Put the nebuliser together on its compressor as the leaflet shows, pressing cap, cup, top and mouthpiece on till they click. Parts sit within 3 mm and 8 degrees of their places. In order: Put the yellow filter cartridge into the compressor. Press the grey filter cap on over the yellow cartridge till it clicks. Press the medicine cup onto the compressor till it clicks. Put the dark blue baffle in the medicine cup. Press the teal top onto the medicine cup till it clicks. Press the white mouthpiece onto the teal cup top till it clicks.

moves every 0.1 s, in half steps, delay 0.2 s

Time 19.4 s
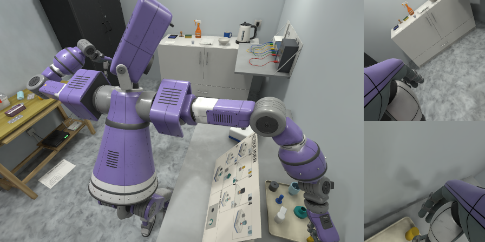C542 R613690302500600501523500403031t515524625i524570625m506569625r490540566e561589351 L382628513500600500472500404096t515512623i521394624m504394625r487393622e326607439

R502524500t501511498i500496499m500496499r500500498
R500516502t500502500i500499500m500499500r501500500
Rt500506499i500497500m500497499r500500499
Rt499495501i500500501m500501501r500500501
Rt499499500i500499500m500498500
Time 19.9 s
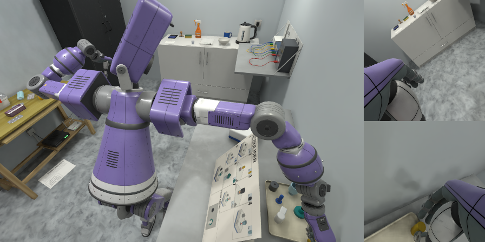C542 R613696302500600500523500403021t516531624i524567625m506566625r490540565e562593352 L382628513500600500472500404096t515512623i521394624m504394625r487393622e326607439

Rt500501501i500496500m500496500
Ri500495500m500495500
Rm500495500
Rt500504500i500495500m500496500
Rt500505500i500495500m500495500
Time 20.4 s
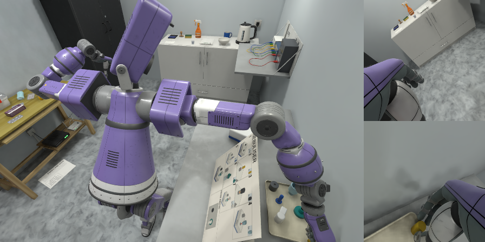C542 R613696302500600500523500403015t515532624i524563625m506562625r490540566e562593352 L382628513500600500472500404096t515512623i521394624m504394625r487393622e326607439

Rt499500500i500499500m500495500
Rt500502499i500498499m500500499
Rt501509497i499495498m500498498r500500499
Rt502516495i499493498m500496497r500500497
R500496500
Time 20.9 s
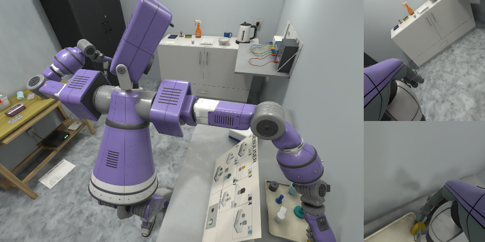C542 R613696302500600500523500403012t515532625i524560625m506558625r490540566e562593352 L382628513500600500472500404096t515512623i521394624m504394625r487393622e326607439

R500478500i498492498m500494498r500500497
R499456504r500500497
R499440526e483438494
R497438556500498500500t501513496r500500497e481428502
R496442581500494500500t501514496i499491497r500501497
